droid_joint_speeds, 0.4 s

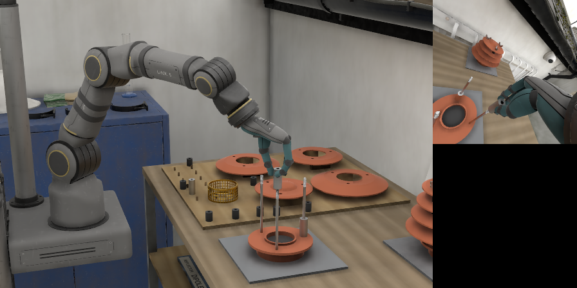R joints 46 22 -13 73 25 50 -24, 419 -411 206, 9 3 -100, 77 -64 5, 7, tips 12 30 106, 19 53 107, 3 45 104. Torso joints 473. Base. Camera -35 -1578 628, 26 92 -28, 96 -28 -1

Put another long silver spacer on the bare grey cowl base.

[0.00, 0.00, 0.01, 0.06, 0.02, -0.05, -0.03, 1.00, 0.000, 0.000, 0.000, 0.000, 0.000, 0.000, 0.000, 0.000, 0.000, 0.000, 0.000, 0.000, 0.000]
